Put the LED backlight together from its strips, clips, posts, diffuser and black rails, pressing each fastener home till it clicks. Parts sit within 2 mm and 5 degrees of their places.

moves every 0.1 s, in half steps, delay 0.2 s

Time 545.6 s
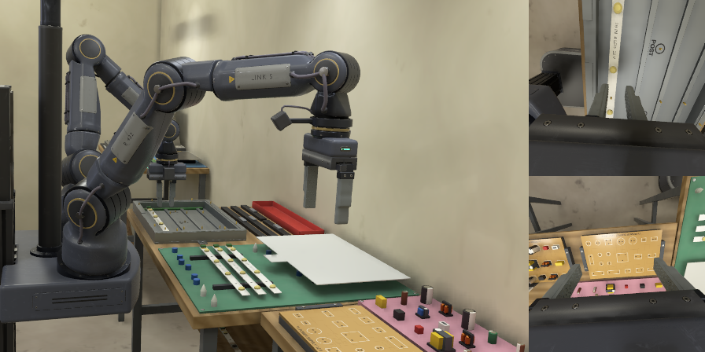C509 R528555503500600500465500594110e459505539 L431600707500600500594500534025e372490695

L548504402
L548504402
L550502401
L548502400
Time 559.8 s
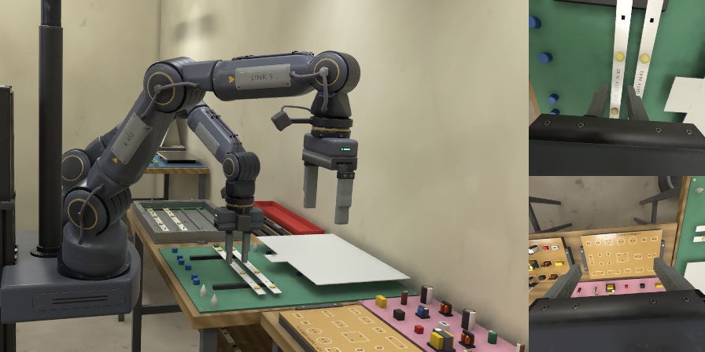C509 R528555503500600500465500594110e458505539 L489611612500600500594500534028e444515665

L496518501
L496510501
hold
hold
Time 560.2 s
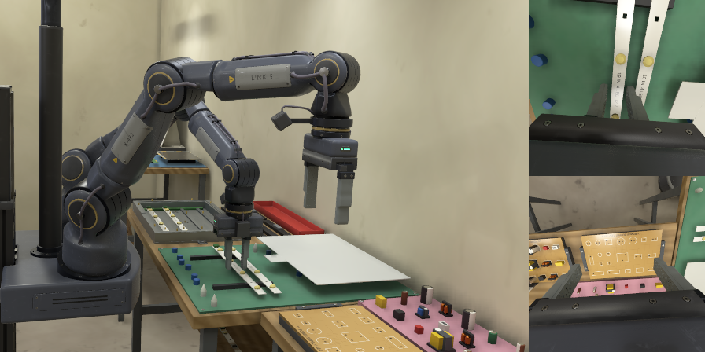C509 R528555503500600500465500594110e458505539 L489615612500600500594500534028e445517664

L500498502500500500472
hold
hold
hold
hold
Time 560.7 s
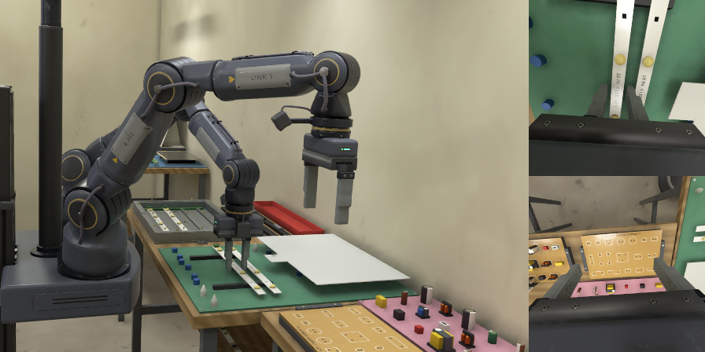C509 R528555503500600500465500594110e458505539 L489615612500600500594500534027e446517664

hold
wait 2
L498478500
L497454503
L492434515
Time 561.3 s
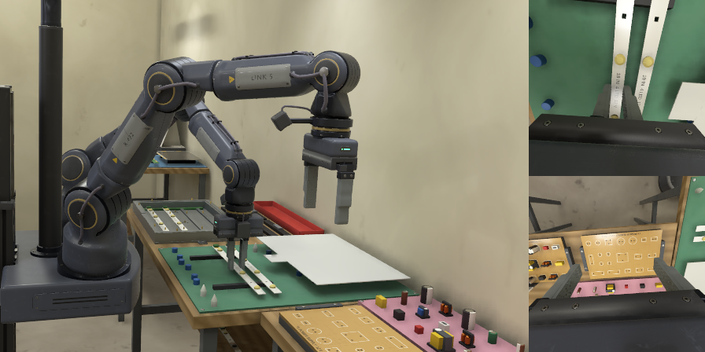C509 R528555503500600500465500594110e458505539 L489615612500600500594500534017e446517664

L486428532
L477446564
L468476591e461468571
L463494602e460474575
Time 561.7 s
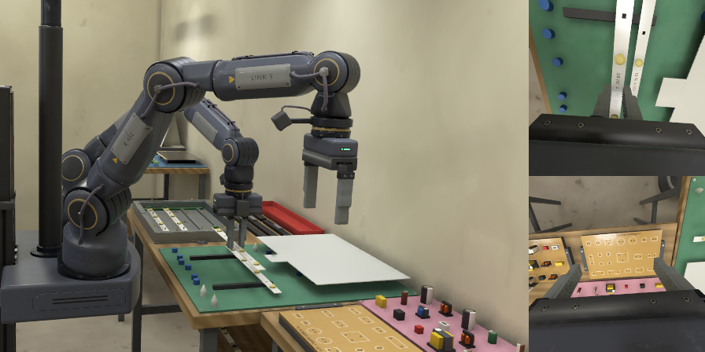C509 R528555503500600500465500594110e458505539 L487601617500600500594500534017e440511668

L463498604e454476571
L463500602
L463500604
L463500606
